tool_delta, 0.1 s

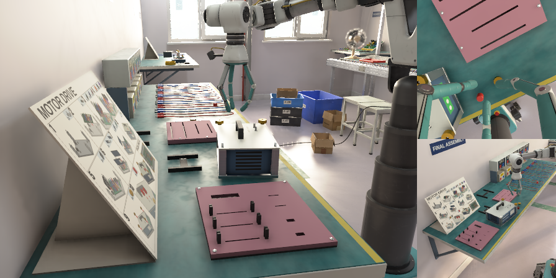R 84 251 1073, 0 100 0, 76 0 65, 37, tips 0 -25 199, 22 12 199, -22 13 199. Base. Camera 361, 0 32 95, 100 1 0

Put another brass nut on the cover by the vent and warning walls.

R581510508501501515501t500500500i500500500m500500500 B500500500
